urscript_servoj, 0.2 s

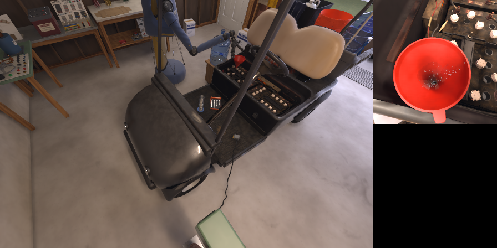R joints 41 16 -27 83 23 -92 122, 1033 -309 698, 48 -33 -81, -60 -80 -3, 152, tips 0 -109 166, 15 106 168, -15 106 168. Torso joints 515. Base. Camera 685 -2346 1822, -10 58 -81, 99 16 0
servoj([0.7087, 0.2849, -0.4635, 1.4448, 0.4002, -1.6142, 2.1351])
rq_move(0)
set_thumb([0.000, -0.109, 0.166])
set_index([0.015, 0.106, 0.168])
set_middle([-0.015, 0.106, 0.168])
set_torso([0.515])
set_base([0.000, 0.000, 0.0000])

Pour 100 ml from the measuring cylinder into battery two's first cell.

servoj([0.7045, 0.2919, -0.4630, 1.4552, 0.4008, -1.6181, 2.1331])
set_thumb([0.000, -0.104, 0.170])
set_index([0.015, 0.103, 0.171])
set_middle([-0.015, 0.102, 0.171])
set_base([0.000, 0.000, 0.0002])
